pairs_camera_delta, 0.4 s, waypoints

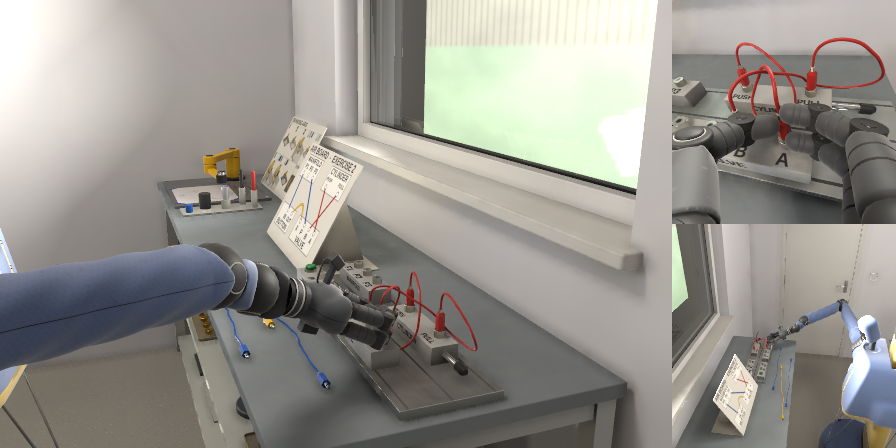R 77 160 1096, 75 25 61, 51 37 -77, 2, tips 0 -16 161, 15 5 161, -15 12 160. Base. Camera 538, -1 -96 -27

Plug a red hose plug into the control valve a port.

position x=+1 y=+13 z=+3 rotation rx=-0.3 ry=-0.1 rz=+0.3 grip=-2 thumb thumb_x=+0 thumb_y=+23 thumb_z=-16 index index_x=+0 index_y=-16 index_z=-11 middle middle_x=+0 middle_y=-18 middle_z=-9 | base forward=+0 left=+0 turn_left=-0.1
